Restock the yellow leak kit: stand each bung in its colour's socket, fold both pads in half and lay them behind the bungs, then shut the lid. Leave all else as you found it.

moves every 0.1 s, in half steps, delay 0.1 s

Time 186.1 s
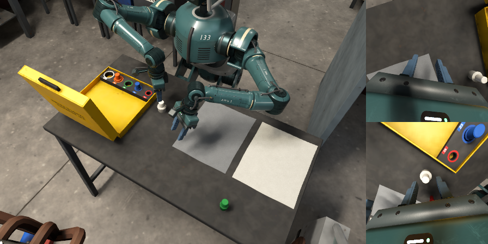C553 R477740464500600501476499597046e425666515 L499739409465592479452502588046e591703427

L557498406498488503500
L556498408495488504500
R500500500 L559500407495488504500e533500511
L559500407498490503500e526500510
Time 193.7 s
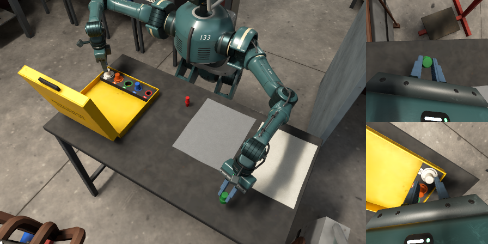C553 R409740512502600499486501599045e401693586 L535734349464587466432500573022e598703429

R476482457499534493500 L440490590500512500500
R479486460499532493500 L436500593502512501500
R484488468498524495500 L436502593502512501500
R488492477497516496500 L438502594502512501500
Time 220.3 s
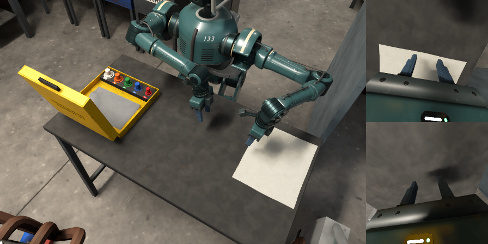C553 R528743438515598491553500585050e461676488 L573743410486599509553500585050e639705450

B500529499
B500531499
B500534500
B499535500
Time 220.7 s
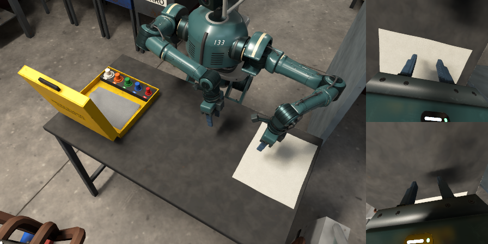C553 R539743431515599491553500585050e472676482 L584743403486598509553500585050e650705443

B499537500
B499537499
B500537499
B500536500
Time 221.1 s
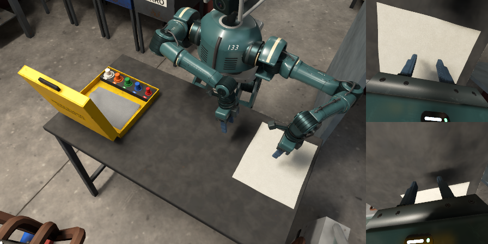C553 R553743423515599491553500585050e486676474 L598743395485598510553500585050e664705434

B500535500
B499533500
B499530500
B500526500
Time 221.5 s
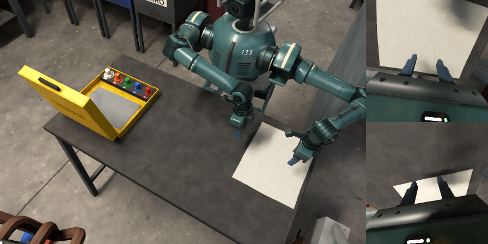C553 R565743416515599491553500585050e499676466 L611743387485598510553500585050e677705427

B500523499
B500519499
B500515500
B500510500
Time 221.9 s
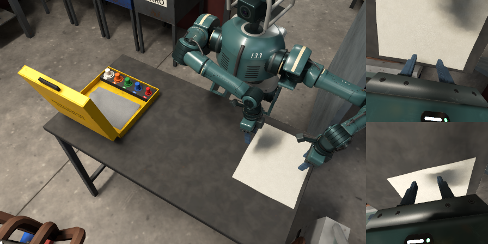C553 R573743411515599491553500585050e506676462 L618743383485598510553500585050e684705422

hold
hold
hold
hold
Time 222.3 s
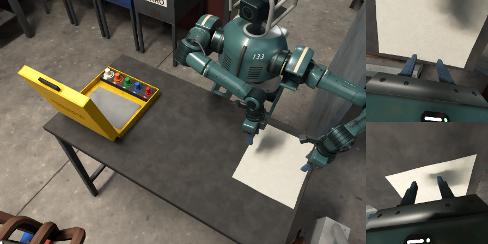C553 R573743411515599491553500585050e507676461 L618743382485598510553500585050e685705422

hold
R505524498 L504522497
R511550497 L506544494
R515568494500498500500 L508560493
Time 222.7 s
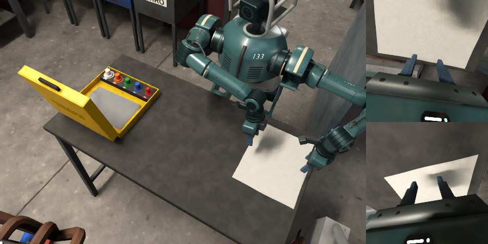C553 R575748411515599491553499585050e508678460 L619748382486598510553500585050e685706423

R512570495 L507564495
R508562498 L504556497
R503546499500500500493 L503542499499500502493
R500526500 L500524500
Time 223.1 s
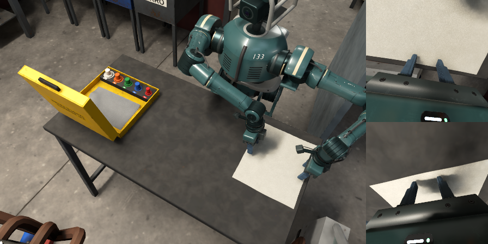C553 R577761410515599492552499585050e510685457 L620760381485598510553500584046e686706424

R500510500500500500486 L500510500498500499490
L500506500
R498508499499500502492 L500508500501500498492
hold
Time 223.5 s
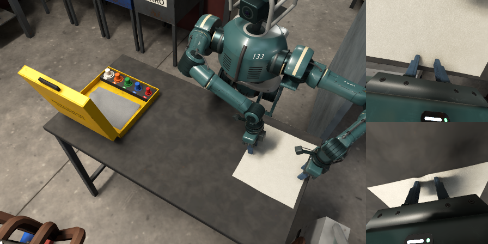C553 R577762410515598491552499585029e510685457 L620760381485599508553501584030e686706424

R497510496500500500492 L502510501503500499492
R497512496500500500500
R497512496499500502490 L502512501503500499490
hold
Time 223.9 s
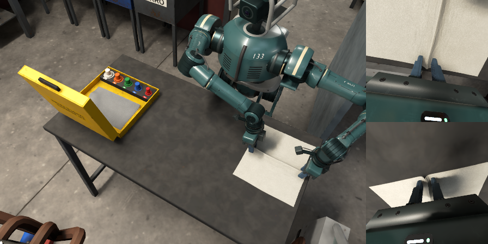C553 R577762410515598491552500585014e510685457 L620760381485599508554501584014e686707424

R497510498499500502493 L502510501503500499493
R497508498500500500493 L502508501503500499493
hold
R497506496 L500506500
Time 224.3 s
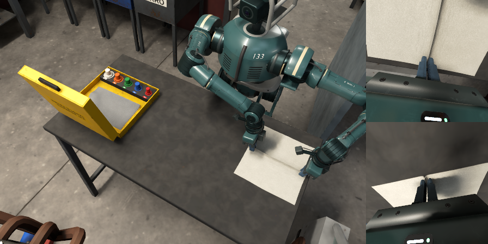C553 R577762410516598491552499585005e510685457 L620760381485598509554501584005e686707424

R497504496 L500504500
R497498498 L500498500
R498488499 L500486500
R500468500499500502495 L500468500500498500495
R500456500 L500458500
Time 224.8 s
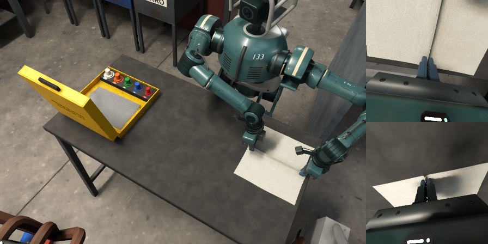C553 R577760410515598491552500585003e510684458 L620758381485598510553500585003e686706423

R500470500 L500470500
L500490500
hold
R500500500
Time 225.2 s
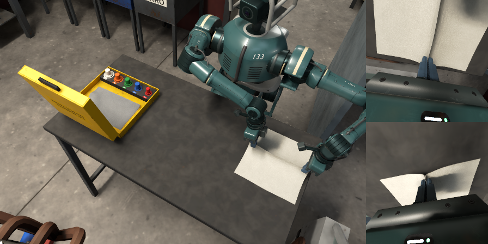C553 R577755410514599491552500585002e510682458 L620753381485598509553500585002e686706423

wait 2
R500478500 L500478500497500501500
R500452500497500501500 L500452500
R500426500496500503500 L500426500496500503500
R501412503495500504500 L498412499495500504500
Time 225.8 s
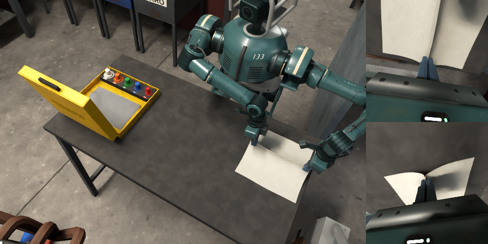C553 R577748410514598490552502585002e510677460 L620746381485598508553502585002e686705423

R502404501495500504500 L500404500495500504500
R502404501495500504500 L500402500495500504500
R500404500494500503500e512452523 L498404499494500503500
R502408501494500503500 L498410499494500503500
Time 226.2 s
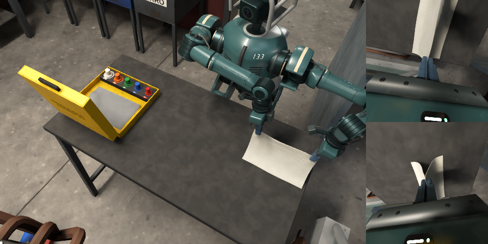C553 R577727410511598486552506585002e512667465 L620725381481598504553507585002e683704420

R502426501495500504500 L500426500496500503500
R502448501 L500448500496500503500e486486488
R500474500 L500474500e495488497
L500492500e500496500
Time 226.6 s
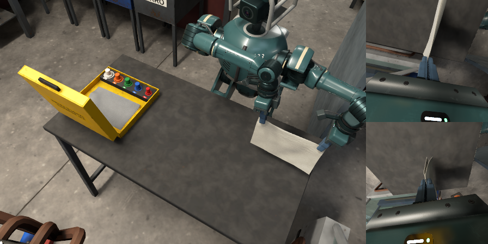C553 R577712410509598483552510585002e514662467 L620711381480598500553511584002e680701417

Le498498499
hold
hold
hold
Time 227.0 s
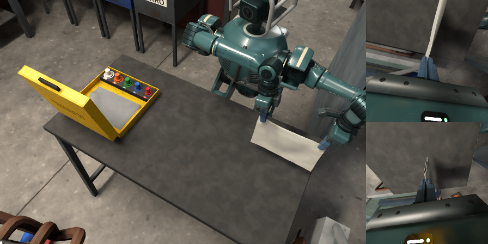C553 R577712410509598483552510585002e514662467 L620711381480598500553511584002e680701417

R500500500
hold
hold
hold
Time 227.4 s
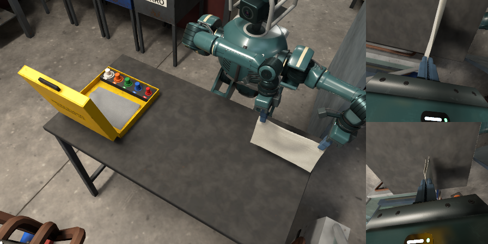C553 R577712410509598483552510585002e514662467 L620711381480598500553511584002e680701417

hold
B500498500
B500494500
B500489500
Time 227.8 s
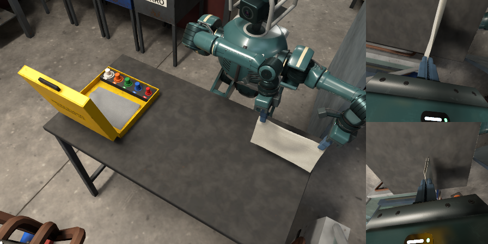C553 R576712410509598483552510585002e513662468 L620711381479598500553511584002e679701418

R499500502498500499500 B500483500
B500478500
B500474501
B500471501
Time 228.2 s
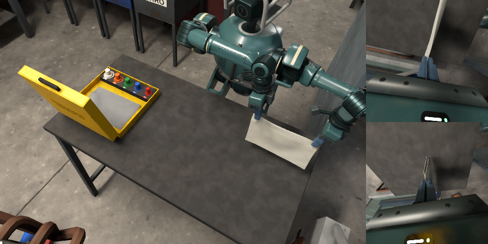C553 R569712414509598482552510585002e505662473 L613711385479598500553511584002e672701422

B500468501
B500466500
B500464500
B500464501
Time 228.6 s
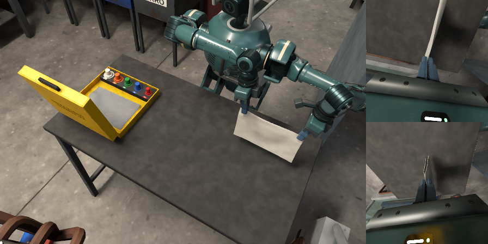C553 R558712422509598483552510585002e493662480 L601711393479598500552511584002e659701430

B500464501
B500465501
B500466500
B500469500
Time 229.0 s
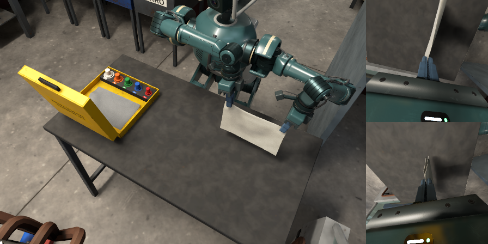C553 R544712430509598483552510585002e479662488 L588711401480598500552511585002e646701438

B500472500
R501500498 B500476501
B500481501
B500486500
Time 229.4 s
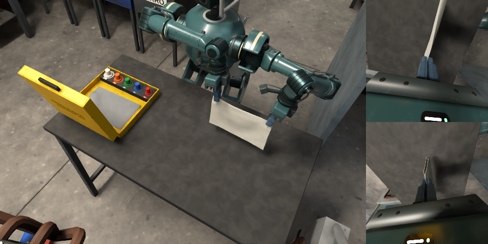C553 R534712436510598482552510585002e470662493 L578711407480598500552511585002e637701444

B500490500
hold
hold
hold
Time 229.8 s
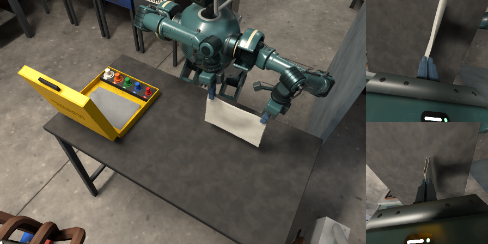C553 R531712438510598482552510585002e468662495 L575711409480598500552511585002e635701445

hold
hold
hold
R477500501499500502500 L477500501499500502500
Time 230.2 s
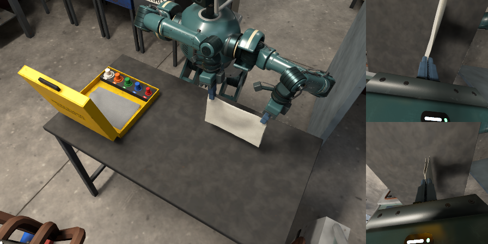C553 R532712437509598483552510585002e468662495 L575711409480598500552511585002e635701445

R448500503496500503500 L448500503496500503500
R420500503495498502500 L422500504495498502500
R406500504496498503500 L408500505494498503500
R400500503495498504500 L400500506494498503500
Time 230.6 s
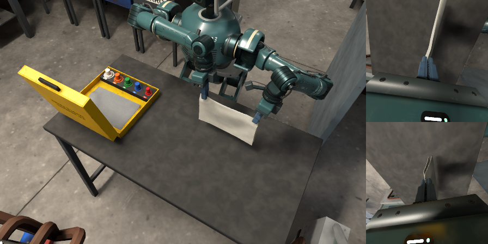C553 R519713438508598480551513585002e455661499 L563711409478598497551514585002e628700439

R398500502494498506500 L400500506494498503500
R397500504494500503500 L400500506493500505500
R399498505494500503500 L399500505494500506500e435484465
R400498503495498504500 L399500505494498506500
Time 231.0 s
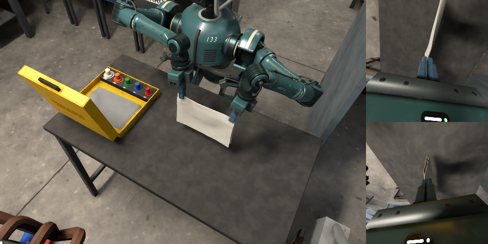C553 R497713439506597475550518585002e440663507 L541711411476597493550519584002e614698430

R400500503494498506500e445508545 L400500506493498505500
R399500505495498504500e447508548 L400502506493498505500
R399498505494500503500 L400500506493498505500
R399500508494500503500 L401500509494498503500
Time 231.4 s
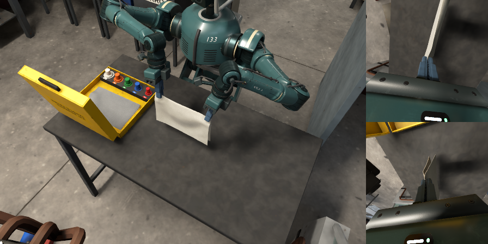C553 R475713439504596472548523585002e428666517 L519711412473595488548524584002e597696424

R400500510495498504500 L402500511494500503500
R400500515495498504500 L402500516495500504500
R401502518495500504500 L402502519495498504500
R400502522495500504500 L402502523494500503500
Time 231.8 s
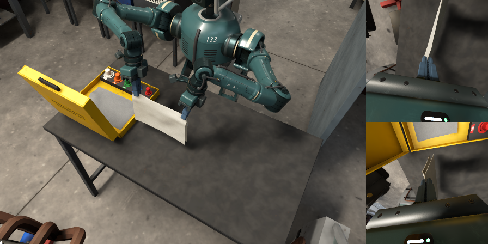C553 R453713442501595468547528584002e418671528 L498711415471594485547528583002e578694422

R403502526496500503500e469518556 L403502526494500503500
R405502529496500503500e473516556 L404502528495500504500
R406500532496500503500 L406502532
R405502534496500503500 L405504534496500503500e419484526
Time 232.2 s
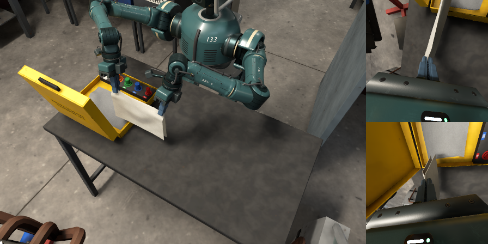C553 R432713448500594465546531583002e412675540 L476712421469593481547532582002e559691425

R405504534496500503500 L405504534495500504500e416484531
R405504534 L405502534495500504500e419484537
R406502532498500503500 L405502534496500503500
R405502534496500503500 L405502534496500503500
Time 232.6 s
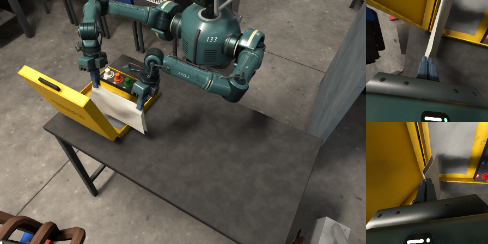C553 R411714455498593463545534583002e408681550 L456713428468592479546534582002e541688433

R407504535496502503500 L407504535496500503500
R411514532496502503500 L411512532495500504500
R421526531 L421526531
R448550528e493522528 L448550528
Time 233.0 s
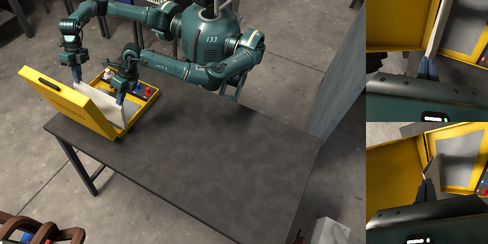C553 R391716462497592461545536581002e406686556 L436715436466591477545537581002e524688447

R476568526e495524534 L477570528500500500500
R506570533503500499500 L505570532503500499500
R523562545506500497500 L521560544506500497500
R531554552507500495500 L532552550507500495500e517522478
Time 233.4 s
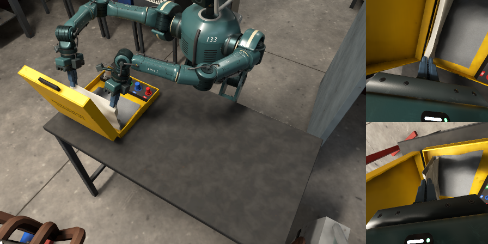C553 R388730470497592462546535582002e405691565 L432728443467592478546536581002e524695445

R532554553507500495500 L533554551507500495500
R531554552507500495500 L532554553507500495500
R532554550507500495500 L532554553507500495500
R531554552506500497500 L531552552507500495500
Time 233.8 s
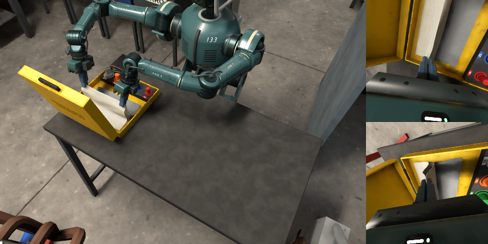C553 R394742481500594467547529583002e406697575 L439740454470594483547530583002e527701441

R532554553506498497500 L532552550506500497500
R532552553507500495500 L531554552506500497500
R532552550507500495522 L531552552507500495522
R525546542505500496500 L527544542507500495500
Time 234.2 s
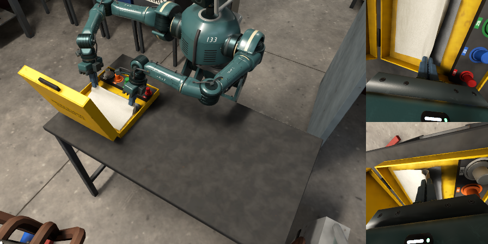C553 R401753493503596472547524585002e408702584 L446752465472595488547525585002e528708440

R521534532505500496500 L521534532
R513518519 L511520518
R503506506 L503506506501500498500
hold
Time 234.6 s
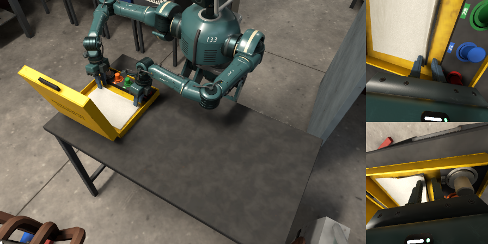C553 R405759498505596474548521585024e409704588 L450758471474596490548522585024e529711440

hold
R500500500 L500500500
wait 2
R500480500 L500476500
R500456500 L500446500e501468498
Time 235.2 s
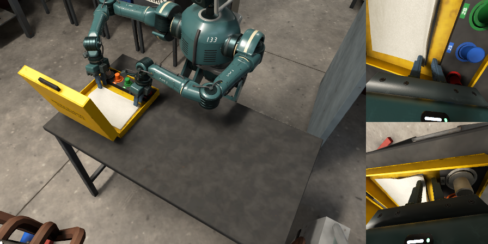C553 R405759499505597474548520586024e409704588 L450757471475596490548521585024e529710440

R500430500e499490502 L499416497501500503500e501452498
R503414502500500500522e498486495 L501402489504498505540e509450496
R522414510 L508408470508492514540
R543420517 L513422452514488524540
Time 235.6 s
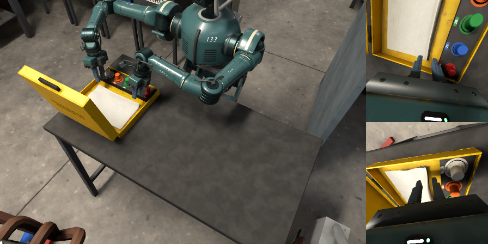C553 R405743499505596474548521585034e409701587 L450739470472596492546521586031e531701437

R563438526 L514434442518486529532
R575450530 L514440439520484530500
R580456533 L513444441518484529500
R582456534 L509444439517484530500
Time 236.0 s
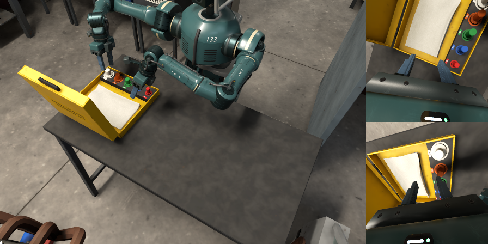C553 R419730505504596474548521585046e410701590 L453724457452588500532517593067e546703429

R582456534 L504444436517484530500
R582456534 L498446435518484529500
R580456533 L490448432520484530500
R576460531501498498500 L484450431519484531500
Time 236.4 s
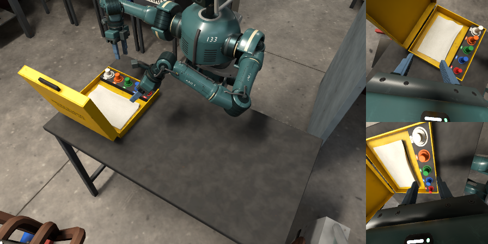C553 R437720512504596474548521585046e410698590 L454712443434575504517510598068e555707425

R561468525 L474452428517484530500
R541478516 L464454425517484530500e503510499
R521490507e501484498 L454456423517484530500e488508500
L447458422517484530500e477510508
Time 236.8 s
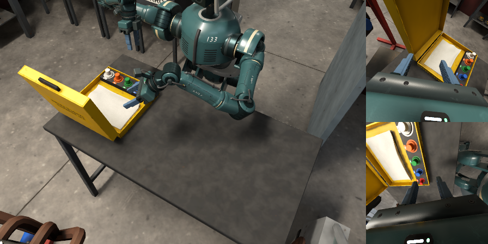C553 R448713517505596474548521585046e410694588 L447701427418557505504498600068e556709425

L443462422517484530500e468510512
L442464424516484529500e460502514
L454470440512488523500
L468478459509492517500
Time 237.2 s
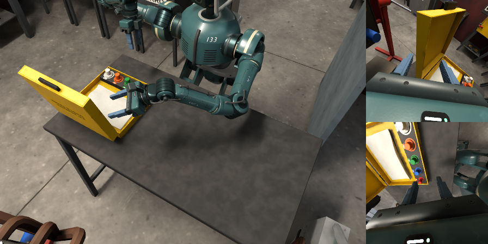C553 R449713517505596474547520586046e410694588 L436693410407538501495485599068e549710427

L482488479506494510500
hold
L500500500
hold
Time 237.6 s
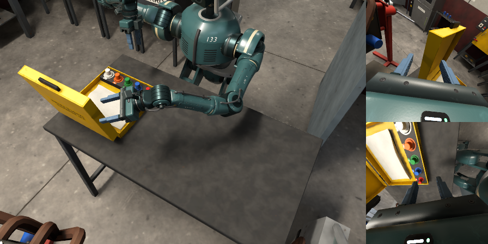C553 R449713517505596474547520586046e410694588 L433691406405532499493481598068e547710428

L497502501
L477506503498500499500
L455512507
L433520508
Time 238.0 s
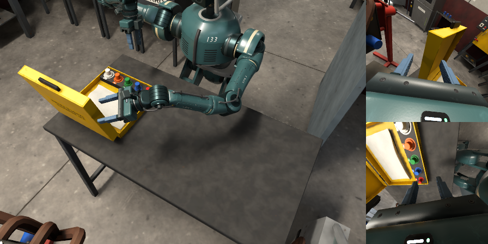C553 R449713517505596474547520586046e410694588 L428692407405532499493482598068e542709430

L431522509497500501500
L460510526490508506500
L500494541483516514500
L527488550479520518500
